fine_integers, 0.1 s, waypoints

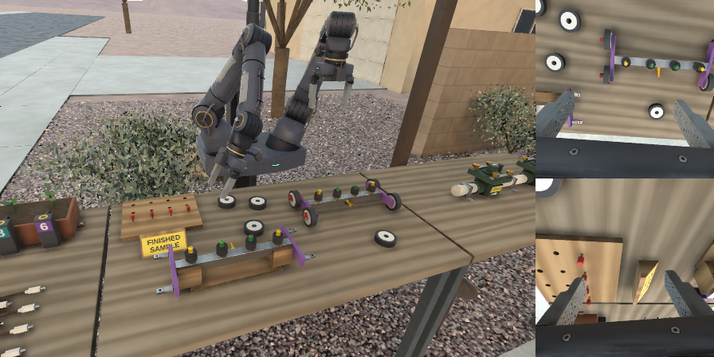R 422 -245 145, 9 -47 -88, 98 19 0, 88. L 430 114 408, 0 0 -100, 0 100 0, 110. Base. Camera 1260 -419 641, -82 34 -47, 35 93 6
42203,-24511,14526,17368,21006,-4370,8764,42968,11387,40789,2,-31389,6,11000,0,0,0

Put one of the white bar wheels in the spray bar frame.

37874,-22268,13388,17461,19856,-5346,8764,42936,11313,40810,2,-31407,9,11000,53,-13,3
